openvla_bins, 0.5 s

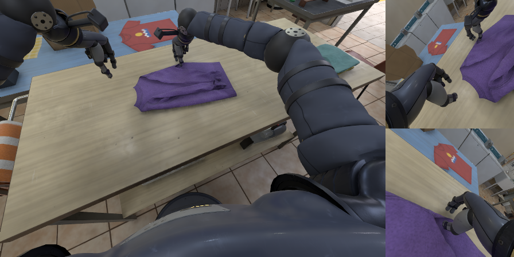R -63 -321 681, 0 53 85, -35 -80 50, 27, tips 15 26 124, 23 68 126, 6 68 125, -10 40 66, -21 39 60. L -263 -192 464, 0 53 85, -2 85 -53, 18, tips 15 -24 125, 15 -70 126, 7 -44 75, -10 -40 66, -22 -39 60. Base. Head -15 58. Camera 1294, 0 -53 -85

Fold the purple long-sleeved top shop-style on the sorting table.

128 131 133 128 127 127 47 128 132 128 128 123 128 128 124 128 128 128 128 128 128 128 128 128 128 128 128 128 48 128 128 128 128 128 128 128 128 128 128 128 128 128 128 128 128 128 128 128 128
